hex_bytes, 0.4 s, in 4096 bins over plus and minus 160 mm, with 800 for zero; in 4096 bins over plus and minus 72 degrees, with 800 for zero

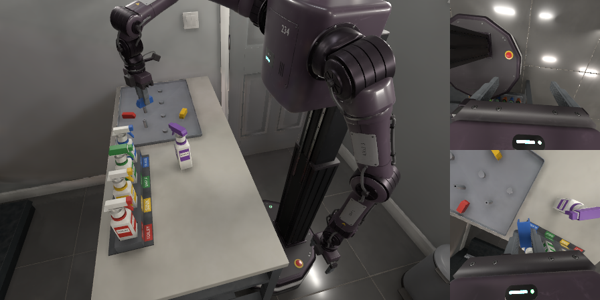R -315 519 826, 0 100 0, 75 0 -66, 23. L 403 1057 446, 1 100 1, 28 0 -96, 110. Base. Camera 1625, 0 69 72, 100 0 0

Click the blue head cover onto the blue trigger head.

31F8947DA808805ADEFF4802804801800800800000800800800
